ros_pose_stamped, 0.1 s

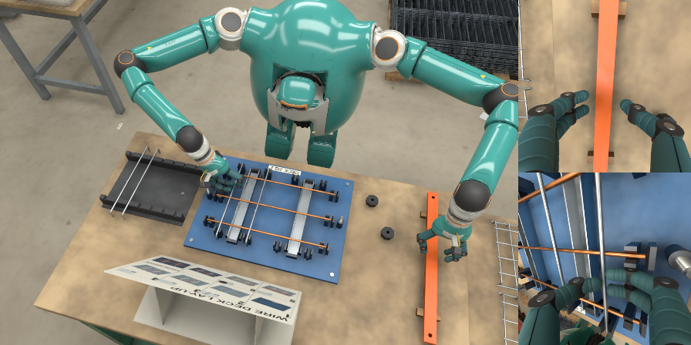R 408 -137 33, 1 47 -88, 0 -88 -47, 4, tips 0 -12 129, 12 10 131, -12 10 130. L 486 465 58, 16 0 -99, 0 -100 0, 44, tips 0 31 145, 12 -30 147, -12 -30 147. Base. Camera 1001 147 1045, -54 -18 -82, -26 96 -4
right_pose: {position: {x: 0.4084, y: -0.1373, z: 0.0334}, orientation: {x: -0.970, y: 0.001, z: -0.006, w: 0.244}}
right_gripper: {position: 0.0044}
right_thumb: {thumb_x: 0.0000, thumb_y: -0.0118, thumb_z: 0.1292}
right_index: {index_x: 0.0115, index_y: 0.0096, index_z: 0.1307}
right_middle: {middle_x: -0.0115, middle_y: 0.0097, middle_z: 0.1304}
left_pose: {position: {x: 0.4856, y: 0.4651, z: 0.0581}, orientation: {x: -0.997, y: 0.000, z: -0.079, w: 0.000}}
left_gripper: {position: 0.0435}
left_thumb: {thumb_x: 0.0000, thumb_y: 0.0308, thumb_z: 0.1453}
left_index: {index_x: 0.0115, index_y: -0.0299, index_z: 0.1466}
left_middle: {middle_x: -0.0115, middle_y: -0.0297, middle_z: 0.1465}
base: {forward: 0.0000, left: 0.0000, turn_left: 0.000}

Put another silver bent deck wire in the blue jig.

right_pose: {position: {x: 0.4083, y: -0.1373, z: 0.0333}, orientation: {x: -0.970, y: 0.002, z: -0.005, w: 0.244}}
right_gripper: {position: 0.0152}
right_thumb: {thumb_x: 0.0000, thumb_y: -0.0169, thumb_z: 0.1291}
right_index: {index_x: 0.0115, index_y: 0.0159, index_z: 0.1307}
right_middle: {middle_x: -0.0115, middle_y: 0.0160, middle_z: 0.1304}
left_pose: {position: {x: 0.4856, y: 0.4651, z: 0.0582}, orientation: {x: -0.997, y: 0.000, z: -0.079, w: 0.000}}
left_gripper: {position: 0.0437}
left_thumb: {thumb_x: 0.0000, thumb_y: 0.0304, thumb_z: 0.1455}
left_index: {index_x: 0.0115, index_y: -0.0295, index_z: 0.1466}
left_middle: {middle_x: -0.0115, middle_y: -0.0295, middle_z: 0.1465}
